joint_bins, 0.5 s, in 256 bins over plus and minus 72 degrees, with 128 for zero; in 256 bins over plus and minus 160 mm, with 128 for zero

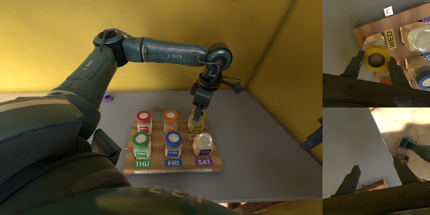R joints 113 39 -102 106 -72 88 128, 429 -145 168, 0 -1 -100, -89 -45 0, 70. L joints 103 40 -97 105 -81 91 165, 439 158 127, -1 4 -100, -98 -18 0, 51. Torso joints 288. Base. Head 40 41. Camera 94 54 444, 58 48 -66, 64 -77 0

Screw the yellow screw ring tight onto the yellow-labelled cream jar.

128 128 128 128 128 128 128 162 126 129 130 129 126 128 98 96 128 128 128 128 128 128
